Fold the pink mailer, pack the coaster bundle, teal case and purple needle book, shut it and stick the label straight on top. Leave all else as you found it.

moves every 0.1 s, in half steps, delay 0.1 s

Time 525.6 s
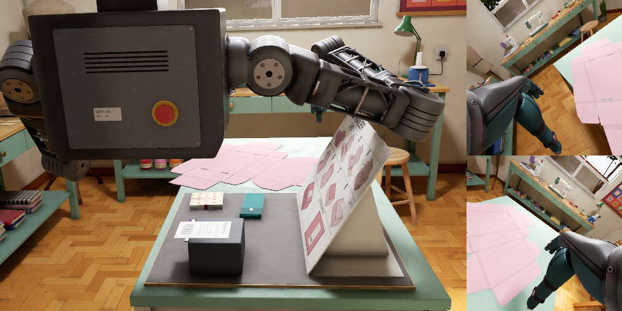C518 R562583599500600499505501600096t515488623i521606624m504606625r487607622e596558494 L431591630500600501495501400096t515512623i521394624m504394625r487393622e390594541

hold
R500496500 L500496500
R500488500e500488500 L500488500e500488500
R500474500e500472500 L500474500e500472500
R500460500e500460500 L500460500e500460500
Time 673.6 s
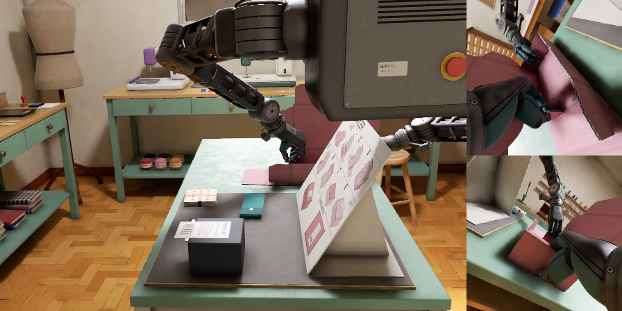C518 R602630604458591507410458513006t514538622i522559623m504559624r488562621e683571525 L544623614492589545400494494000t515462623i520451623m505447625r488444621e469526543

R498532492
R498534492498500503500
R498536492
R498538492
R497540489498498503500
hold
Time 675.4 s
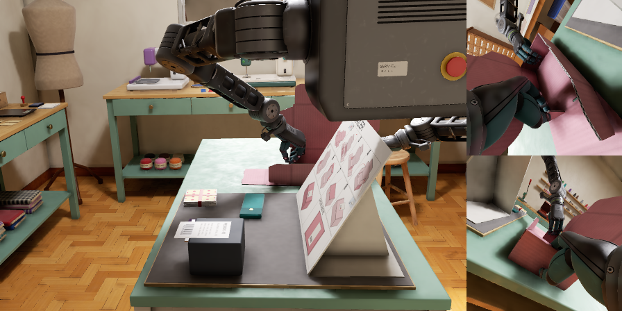C518 R602631604460592507409460513005t514540621i522560624m504560624r488562621e683571525 L544623614492589545400494494000t515462623i521451623m505447624r487444621e469526543

R497542486t502511496i499493498m500497499r500498500 Lt504483494i499509496m500505498r500501500
R497538486t501500500i500499500m500499500r500499500 L488512497t500501500i499500500m500501500r500501500
R497534486t500498500i500502500m500502500r500502500 L488510497t500502500i500498500m500498500r500498500
R496526488t500496500i500503500m500504500r500504500 L489508498t501503499i500495500m500495500r500496500
R500514488t501490500i500508500m500510500r500509500 Lt502508500i501486501m500487501r500492500
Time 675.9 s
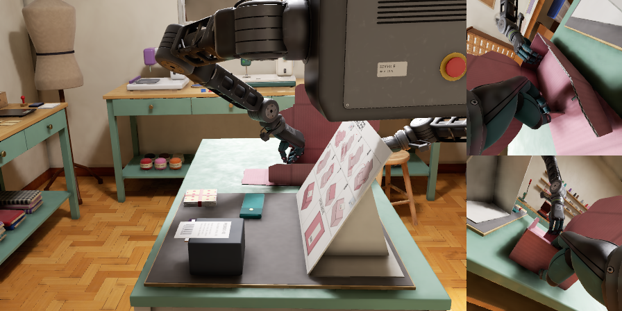C518 R601632603460592507409460513011t513536622i522563624m503560624r488563622e683572525 L543623614491589545400493494002t514466624i521451623m504446625r487443622e469527543

R502506489t502487502i500510501m500510501r500508500 L498502499t502514500i500482502m500487500r500485500
R500496493t502485502i499511501r500509500 L498498499i500485502m500487501
R499482497t503484503i499509501r500503500 L500494500t500505500i499491501m500493500r500493500
R503452499t502485502i499500500e524478503 L500494500t499500500m500497500r501500500
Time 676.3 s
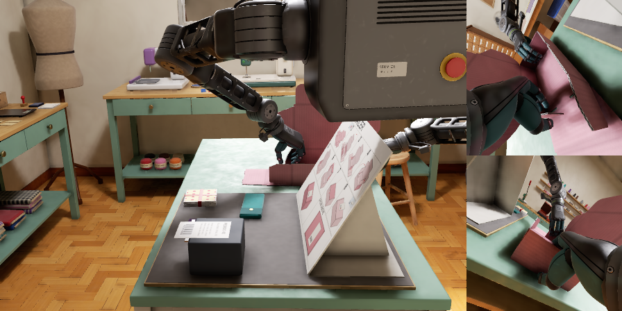C518 R601632602459591506410459513029t514528623i522574625m503571625r488573622e683572524 L542623614491589544400493493029t516477624i522434625m504433625r487429622e468527543

R509424501t501494501i500496500e537466504 L502494501r500502500
R535420505499498497500t499503500r500499500 L502492501i500499500
R560438506499498494500t499506500i500497500 L502488501
R579450509499498494500 L499476502490500501500
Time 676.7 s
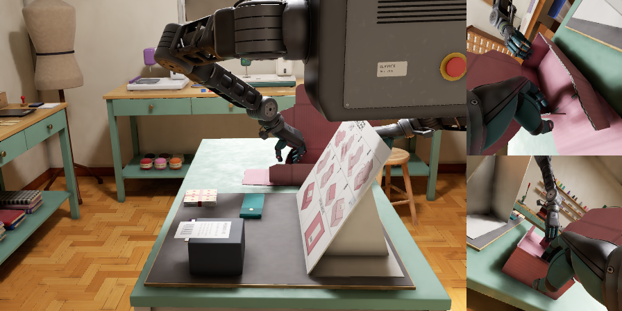C518 R604619602460591506409459513042t516516625i521574625m503572625r488574622e690566524 L542622614491589544400493493032t515477624i521430625m504430625r487429622e468526543

R588456510499498494500 L499460502479498499500
R593458513500496493500 L499450502472494497500e499484502
R586460513498496492500 L499454497467488496500e502484504
R554476507 L501458494467484496500e504482505
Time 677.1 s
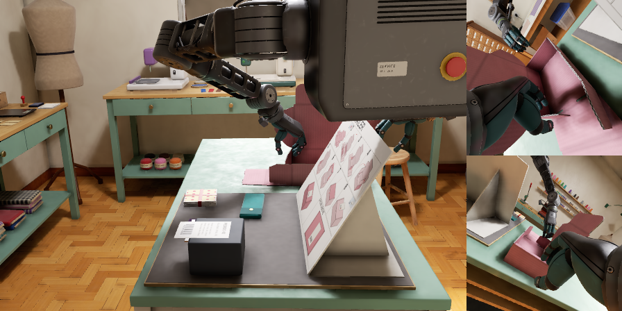C518 R622609605464593505408464512036t515521625i521572625m503572625r488573622e698559523 L542614614491594533401493492033t515477624i521430625m504430625r487429622e467523543

R520492503 L502464489468480495500e506482509
R499502497 L501474487473476495500e502482504
L504482486477474495500e502486504
L509490485483470494500
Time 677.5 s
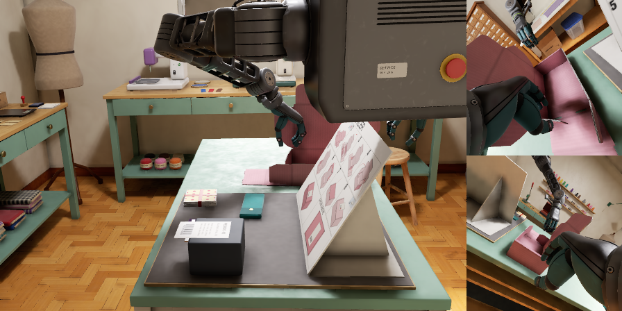C518 R629606606466594504407466511036t515521625i521572625m503572625r488573622e700556523 L542607611492599510402494480033t515477624i521430625m504430625r487429622e468519544

L512498481487466494500
L511500479489464495500
R500502500 L513502480490464494500
L512502481490464494500
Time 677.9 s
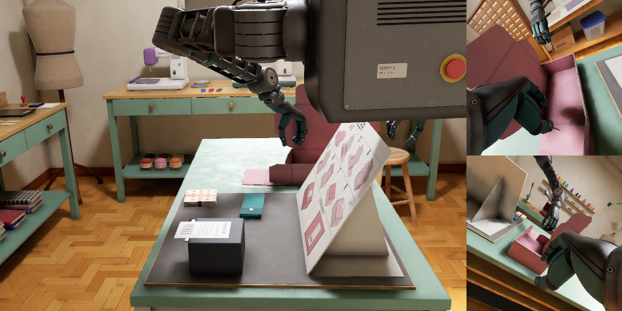C518 R629605606466594504407466511036t515521625i521572625m503572625r488573622e700556523 L545606607495600498409494458033t515477624i521430625m504430625r487429622e467515544

L513502480490464494500
L513500480490464494500e500486500
L513500480489464495500e495500497
L511502479487464494500e491510495
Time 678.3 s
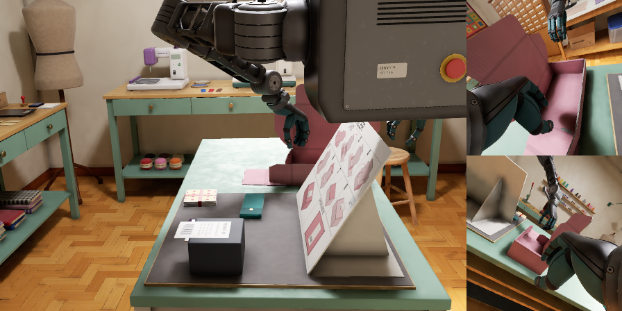C518 R629606606466594504407466511036t515521625i521572625m503572625r488573622e700556523 L547606602501600490423495437033t515477624i521430625m504430625r487429622e468510544

L511504479490464494500
L511502479490462494500
L511500479489462495500
L512500481487464494500
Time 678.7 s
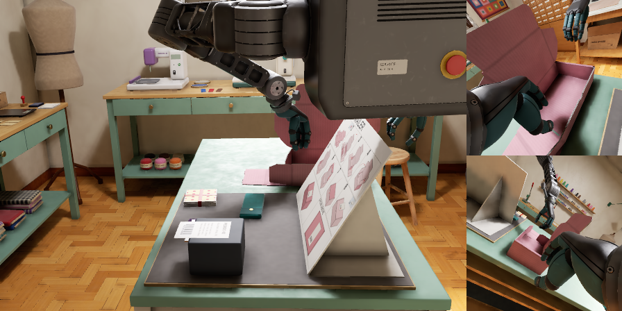C518 R629606606466594504407466511036t515521625i521572625m503572625r488573622e700555523 L550606598508598484441492420033t515477624i521430625m504430625r487429622e466512542

L512502481488464493500
L511502479490464494500
L509502477490464494500
L511500479490464494500e498516496
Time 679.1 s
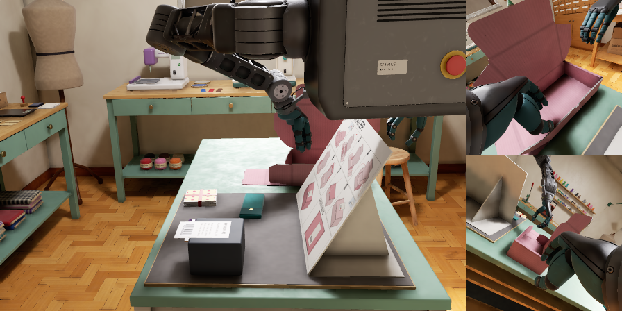C518 R629606606466594504407466511036t515521625i521572625m503572625r488573622e700555523 L553606593517596479463487408033t515477624i521430625m504430625r487429622e464515541

L513504480490464494500e498512499
L510518483490468496500
L507532485492476498500
L505522491495486497500
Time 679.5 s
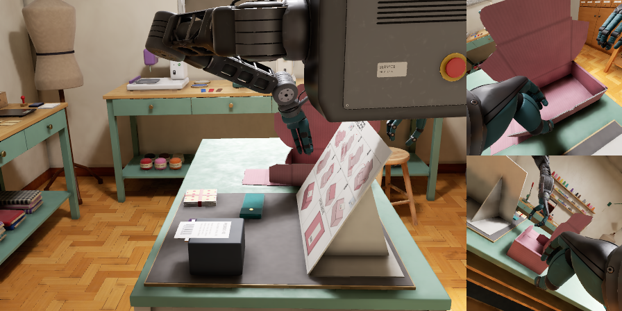C518 R629606606466594504407466511036t515521625i521572625m503572625r488573622e700556523 L555608589526594478486481403033t515477624i521430625m504430625r487429622e464519541

hold
hold
L500500500
hold
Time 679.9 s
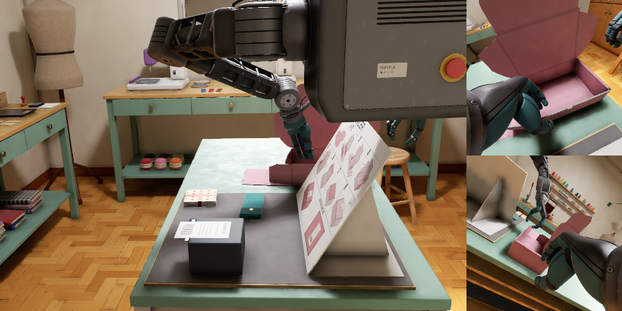C518 R629606606466594504407466511036t515521625i521572625m503572625r488573622e700556523 L556610588529593478492479403033t515477624i521430625m504430625r487429622e464522541

hold
L499500502
L498500503
L498500503
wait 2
R501500510501502503500t500503500i500497500m501498500r500497500 L502534501
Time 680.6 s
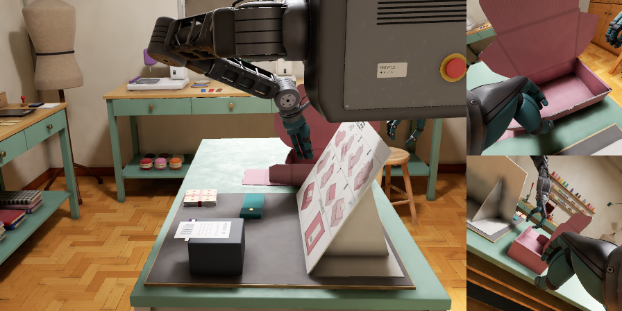C518 R629606606466594504407466511036t515521625i521572625m503572625r488573622e700556523 L556610589529593478492479403033t515477624i521430625m504430625r487429622e464522541

R502500520501504506500t500507499m501499500 L502564501t500496500i500505500m500505500r500505500
R503498525502504508500t500503500m500498500 L501558498
R501498524502502508500t500509498i500496499m500497499 L501530498i500505500r500505500
R500500526501502506500t500499500i500501500m500501500e486502515 L499512502t500497500i500505500m500505500r500505500
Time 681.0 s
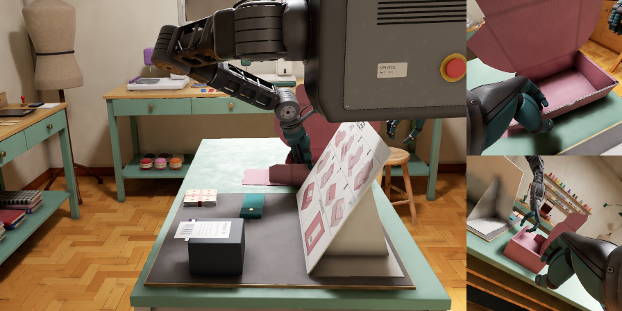C518 R629606609463593505408463512029t515526624i521569625m504570625r488570622e698557524 L556619589529593477492479403027t515475624i521433625m504433625r487432622e466527541

R500500526501504506500i500501500m500500501e486500515 Lt500497500i500505500r500505500
R503500525501504506500 L502502501t500497500i500505500m500505500r500505500
R503500525502504508500 L501504498t500497500i500505500m500505500r500505500
R502498527502504508500m500499500 L500504500t500496500i500505500m500505500r500505500
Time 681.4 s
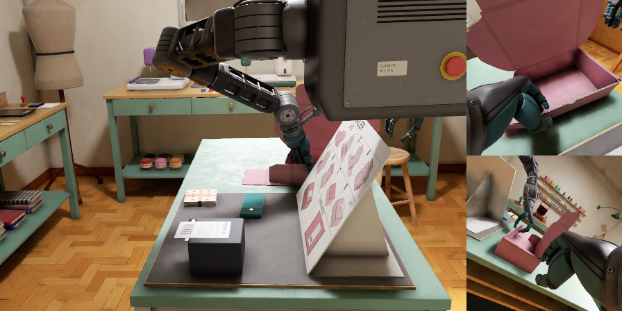C518 R629605614459591507410458514029t515525624i521570625m504570626r488570622e695558527 L556621589529593478492479403018t515471624i521439625m504438625r487438622e467528541

R503498525501504506500 Li500505500m500505500r500505500
R501500524501502506500 L500504500t500496500i500505500m500505500r500505500
R501500524501504506500 Lt500496500i500506500m500505500r500506500
R500500526500504507500 L500504500t500496500i500505500m500505500
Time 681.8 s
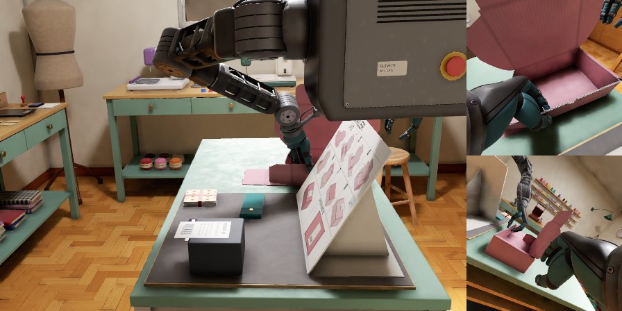C518 R630605620455589509413454516030t515525624i521570625m504569626r488570622e692560530 L556622589529593478492479403008t515468624i521445626m504444625r487444622e467528541

R503498525502504508500 L500504500t500496500r501500500
R501500524503502507500 L500506500t500496499i500503499m500501499r501502499
R501500524501504506500 L498508499t501486495i499508496m500503498r501503499
R501500524500504507500 L498508499t503476490i498513494m500505497r500503498
